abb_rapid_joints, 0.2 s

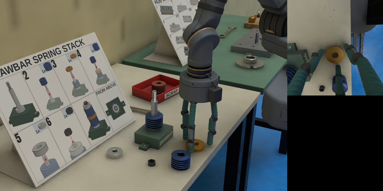R joints 38 -101 35 125 -5 23 -70, 320 179 21, 0 1 -100, -80 -59 0, 66. Torso joints 752. Camera -71 1151 631, 45 -79 -41, -87 -50 0
MoveAbsJ [37.6,-100.8,34.9,125.3,-4.5,22.6,-70.0], vmax, fine, tool0;
g_MoveTo 65.8;
Set_torso [751.5];

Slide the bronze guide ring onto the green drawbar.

MoveAbsJ [37.7,-100.9,35.9,125.2,-4.2,21.6,-69.9], vmax, fine, tool0;
g_MoveTo 25.8;
